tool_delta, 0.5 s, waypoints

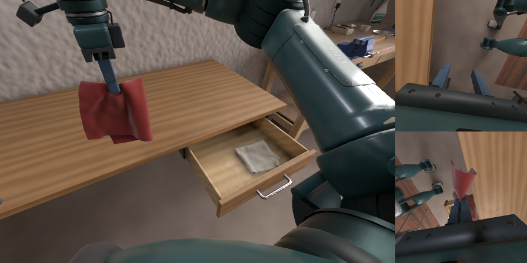R -183 183 341, -1 100 0, -40 0 91, 3. L -400 340 130, 9 100 5, 48 0 -88, 50. Base. Head -29 43. Camera 1302, 0 68 73, 100 0 0

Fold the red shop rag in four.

R499500500500500501502 L500500501500502500500 B509543454 E502499
